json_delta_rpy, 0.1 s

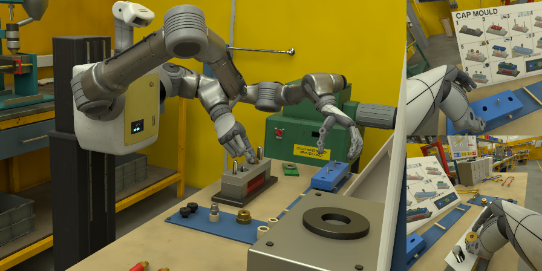R 549 -115 88, 63 11 -77, 18 -98 0, 14, tips 15 30 134, 16 72 135, 7 49 68, -11 47 60. L 750 52 92, -4 -46 -88, -100 9 0, 71, tips 12 -7 134, 25 -95 135, 6 -95 135, -12 -95 131. Base. Camera 963 -1408 484, -39 89 -24, 91 41 3

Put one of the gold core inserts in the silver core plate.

{"right": {"position": {"x": 0.2, "y": -0.1, "z": 5.0}, "grip": 0.15, "thumb": {"thumb_x": -0.1, "thumb_y": -1.9, "thumb_z": 0.0}}}
